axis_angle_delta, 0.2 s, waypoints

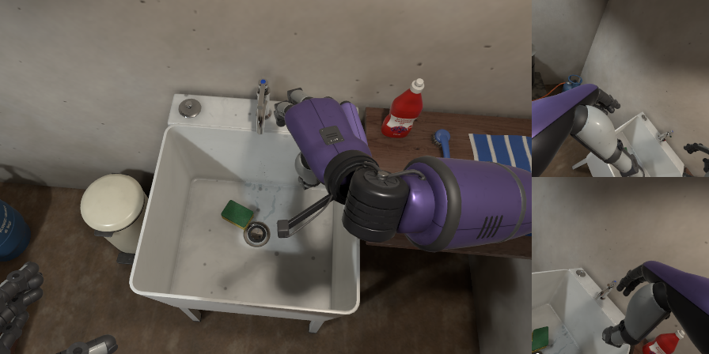R 751 -536 529, 31 -14 -94, 86 -38 34, 112, tips 27 13 218, 42 151 219, 11 151 220, -17 70 115, -38 68 104. L 718 -9 657, 14 -89 -44, -94 -26 22, 168, tips 26 18 216, 37 -182 218, 7 -183 219, -22 -184 213, -49 -181 180. Camera 443 -199 1319, 34 -27 -90, -64 -77 -1

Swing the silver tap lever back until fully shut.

right position: -0.1 0.0 0.1; rotation: 0.22 0.95 0.23 0.2; thumb: 0.0 0.0 0.0; index: 0.0 0.0 0.0; middle: 0.0 0.0 0.0; ring: 0.0 0.0 0.0; little: 0.0 0.0 0.0
left position: -0.1 0.1 0.1; rotation: -0.23 -0.97 0.02 0.1
